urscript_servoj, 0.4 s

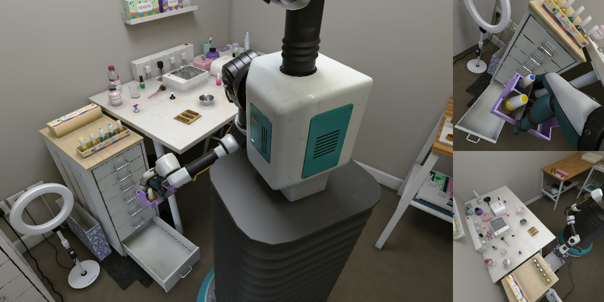R joints -19 25 94 -15 -59 82, 290 -459 600, 0 0 -100, 46 -89 -1, 96, tips 15 -12 123, 21 100 124, 5 100 125, -12 101 122, -28 93 108. Torso joints 290. Base. Camera 349 398 1456, -33 -71 -62, -91 41 1
servoj([-0.3277, 0.4291, 1.6337, -0.2657, -1.0296, 1.4314])
rq_move(0)
set_thumb([0.015, -0.012, 0.123])
set_index([0.021, 0.100, 0.124])
set_middle([0.005, 0.100, 0.125])
set_ring([-0.012, 0.101, 0.122])
set_little([-0.028, 0.093, 0.108])
set_torso([0.290])
set_base([0.000, 0.000, 0.0000])

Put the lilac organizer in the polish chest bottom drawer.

servoj([-0.3275, 0.4405, 1.6620, -0.2736, -1.0310, 1.4533])
rq_move(38)
set_thumb([0.015, 0.027, 0.127])
set_index([0.020, 0.076, 0.126])
set_middle([0.005, 0.087, 0.125])
set_ring([-0.012, 0.096, 0.123])
set_little([-0.028, 0.092, 0.108])
set_torso([0.250])
